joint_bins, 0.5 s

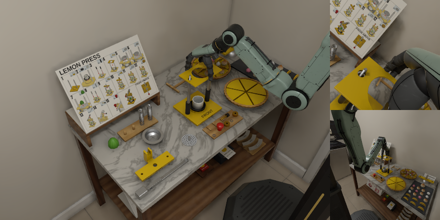R joints -13 5 119 -1 -87 4, 564 130 245, -1 3 -100, 99 16 0, 104, tips 19 -6 149, 31 118 150, 8 116 150, -13 51 67. Torso joints 784. Base. Camera -173 969 1116, 54 -46 -71, -66 -75 -1

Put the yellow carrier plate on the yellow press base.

128 125 124 128 135 128 196 128 128 128 128 128 128 128 128 128 128 128 128 128 128 128 128
